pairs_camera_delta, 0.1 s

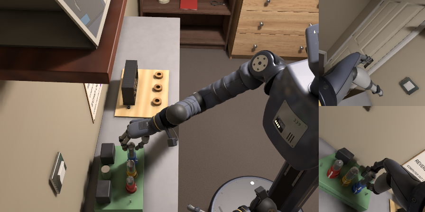R -101 150 1195, -32 65 69, -94 -14 -30, 27, tips 15 26 124, 24 69 125, 6 67 125, -11 42 56, -22 42 51. L 75 316 843, -98 -14 15, 20 -64 74, 96, tips 15 12 123, 21 -106 124, 4 -106 125, -13 -107 122, -28 -104 102. Camera 1156, 0 -66 -75

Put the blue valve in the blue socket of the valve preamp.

R: position x=+0 y=+7 z=+8 grip=-15 thumb thumb_x=+2 thumb_y=+20 thumb_z=-6 index index_x=-1 index_y=-9 index_z=-2 middle middle_x=+0 middle_y=-8 middle_z=-3 ring ring_x=+0 ring_y=+0 ring_z=+0 little little_x=+1 little_y=-1 little_z=+1 | L: position x=+0 y=+0 z=+0
